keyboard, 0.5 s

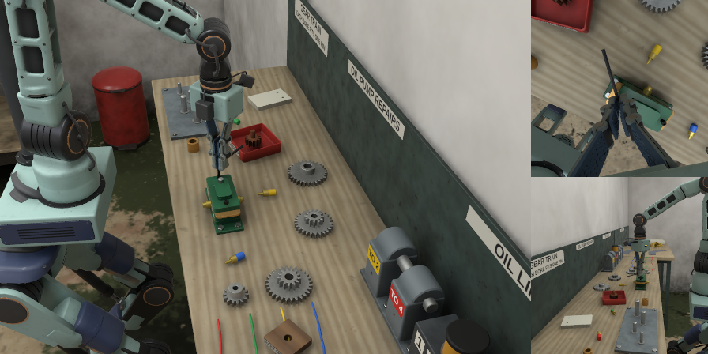R -102 717 1028, 0 100 0, 84 1 -55, 4. Base. Camera 814, 0 60 80, 100 0 0

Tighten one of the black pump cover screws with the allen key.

> d1 s1 e10 x4
